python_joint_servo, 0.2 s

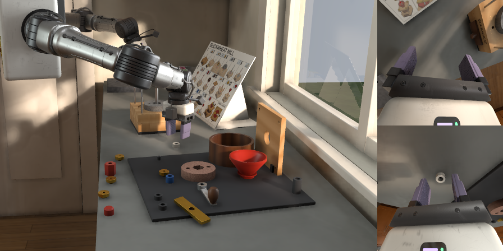R joints 77 62 -99 116 75 -74 23, 434 -313 48, 0 0 -100, 54 -84 0, 48. L joints 79 58 -85 129 67 -64 32, 464 181 180, 37 -33 -87, -67 -75 0, 94. Torso joints 353. Base. Camera -89 -1795 563, 34 89 -30, 94 -35 2
right.servo_j([1.336, 1.089, -1.732, 2.016, 1.304, -1.292, 0.399])
right.gripper.move(0.048)
left.servo_j([1.380, 1.010, -1.479, 2.249, 1.176, -1.125, 0.567])
left.gripper.move(0.094)
torso.move(0.353)
base.move(0.000, 0.000, 0.000)

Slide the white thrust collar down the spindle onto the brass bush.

right.servo_j([1.325, 1.081, -1.734, 2.007, 1.294, -1.282, 0.401])
left.servo_j([1.381, 1.011, -1.479, 2.249, 1.177, -1.126, 0.566])
